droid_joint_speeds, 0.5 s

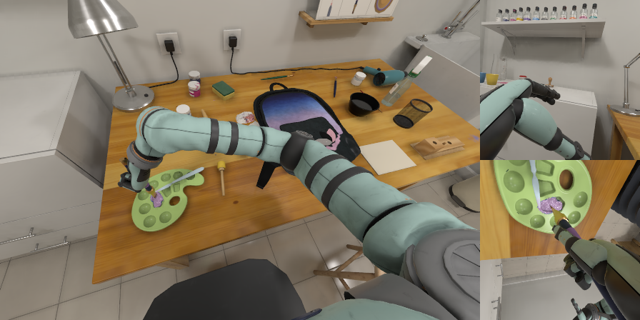R joints 74 19 -55 96 97 -75 -122, 446 180 137, 36 88 -32, -65 -1 -76, 0, tips 60 77 67, 19 40 51, 4 38 45. L joints -48 52 25 125 46 16 58, 342 450 118, 74 -52 -43, -67 -62 -41, 81, tips 13 10 103, 18 -89 104, 3 -89 105. Torso joints 170. Base. Head -17 44. Camera 183 -22 522, 52 -21 -83, -28 -96 7

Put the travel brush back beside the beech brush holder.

[-0.17, 0.57, 0.18, 0.56, 0.03, -0.04, 0.31, 1.00, 0.000, 0.000, 0.000, -0.001, -0.004, 0.006, 0.000, -0.003, 0.002, 0.00, 0.00, 0.01, 0.00, 0.00, 0.00, 0.00, 0.00, 0.000, 0.000, 0.000, 0.000, 0.000, 0.000, 0.000, 0.000, 0.000, -0.002, 0.000, 0.000, 0.000, 0.00, 0.00]
